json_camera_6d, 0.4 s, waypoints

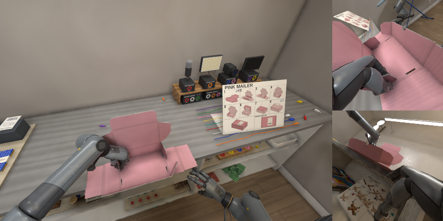R 150 375 716, -62 13 77, -45 -87 -22, 96, tips 17 -12 122, 29 105 124, 6 106 125, -18 106 121. L -220 276 694, -9 79 61, -94 14 -32, 0, tips 15 -33 124, 23 -47 124, 6 -48 124, -13 -49 121. Base. Camera 1476, 0 -76 -65
{"right": {"position": [0.150, 0.375, 0.716], "rotation": [-0.642, 0.485, -0.593, -0.451, -0.865, -0.220], "gripper": 0.096, "thumb": [0.017, -0.012, 0.122], "index": [0.029, 0.105, 0.124], "middle": [0.006, 0.106, 0.125], "ring": [-0.018, 0.106, 0.121]}, "left": {"position": [-0.220, 0.276, 0.694], "rotation": [0.337, 0.597, -0.728, -0.938, 0.142, -0.317], "gripper": 0.000, "thumb": [0.015, -0.033, 0.124], "index": [0.023, -0.047, 0.124], "middle": [0.006, -0.048, 0.124], "ring": [-0.013, -0.049, 0.121]}, "base": [0.000, 0.000, 0.000]}

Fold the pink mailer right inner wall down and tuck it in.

{"right": {"position": [0.150, 0.318, 0.707], "rotation": [-0.563, 0.494, -0.662, -0.526, -0.833, -0.174], "gripper": 0.096, "thumb": [0.017, -0.013, 0.123], "index": [0.029, 0.106, 0.124], "middle": [0.006, 0.106, 0.125], "ring": [-0.018, 0.107, 0.121]}, "left": {"position": [-0.220, 0.289, 0.700], "rotation": [0.342, 0.583, -0.737, -0.937, 0.146, -0.318], "gripper": 0.000, "thumb": [0.018, -0.048, 0.120], "index": [0.023, -0.042, 0.122], "middle": [0.006, -0.046, 0.123], "ring": [-0.013, -0.048, 0.120]}, "base": [0.000, 0.000, 0.001]}
